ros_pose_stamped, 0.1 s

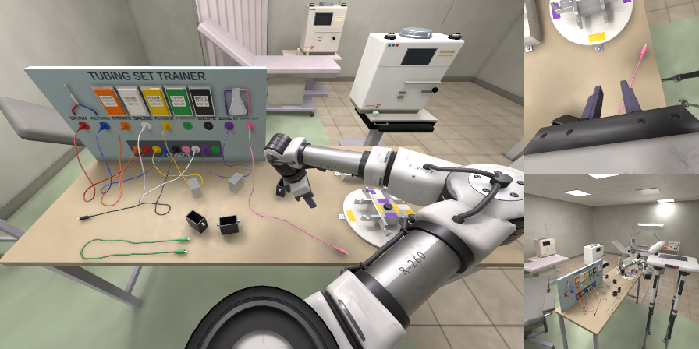R 631 -158 133, -6 -51 -86, -100 0 7, 32. Base. Head 0 45. Camera 251 0 627, 71 0 -71, 0 -100 0
pose: {position: {x: 0.6308, y: -0.1580, z: 0.1326}, orientation: {x: 0.689, y: -0.674, z: 0.162, w: 0.212}}
gripper: {position: 0.0324}
base: {forward: 0.0000, left: 0.0000, turn_left: 0.000}
head: {pan: 0.001, tilt: 0.786}

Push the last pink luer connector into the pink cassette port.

pose: {position: {x: 0.5840, y: -0.1907, z: 0.1131}, orientation: {x: 0.578, y: -0.747, z: 0.182, w: 0.272}}
base: {forward: 0.0001, left: 0.0000, turn_left: 0.000}
head: {pan: 0.003, tilt: 0.786}
